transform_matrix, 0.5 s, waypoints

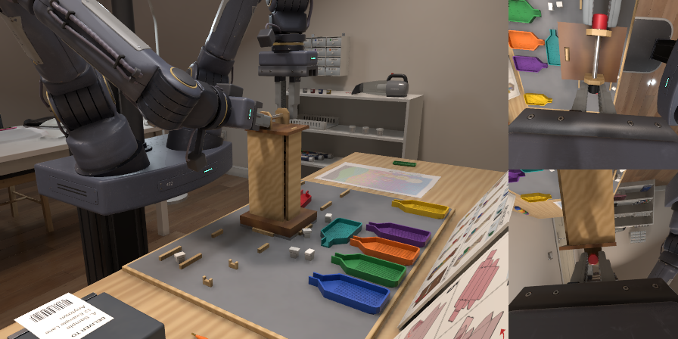R 440 -97 234, 3 96 -27, -100 3 0, 17. L 443 5 236, 0 0 -100, -100 4 0, 16. Base. Camera 853 -721 354, -54 80 -28, 83 56 -1
right matrix: -0.007 -0.999 0.032 0.440 -0.267 0.032 0.963 -0.097 -0.964 -0.002 -0.268 0.234; gripper: 0.017
left matrix: -0.035 -0.999 0.004 0.443 -0.999 0.035 0.000 0.005 0.000 -0.004 -1.000 0.236; gripper: 0.016
base: 0.000 0.000 0.000

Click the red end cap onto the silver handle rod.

right matrix: -0.006 -1.000 0.025 0.440 -0.270 0.026 0.962 -0.081 -0.963 -0.001 -0.270 0.235; gripper: 0.000
left matrix: -0.039 -0.999 0.004 0.441 -0.999 0.039 -0.001 -0.006 0.000 -0.004 -1.000 0.235; gripper: 0.000
